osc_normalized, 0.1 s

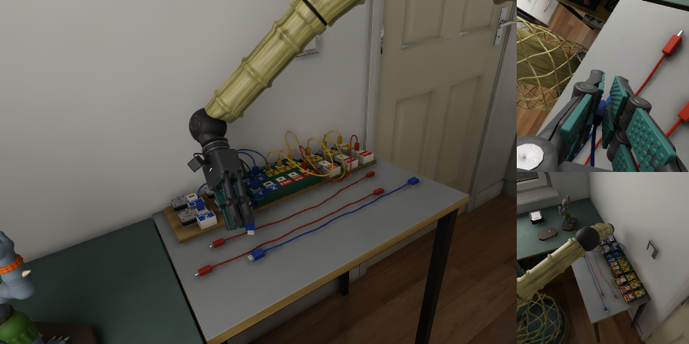R 656 166 804, -73 19 -65, 68 23 -70, 10. Base. Camera 182 390 1174, 76 -46 -46, -56 -82 -11

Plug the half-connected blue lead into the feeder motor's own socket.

[0.052, -0.021, 0.009, -0.100, -0.064, 0.022, 1.00, 0.000, 0.000, 0.000]
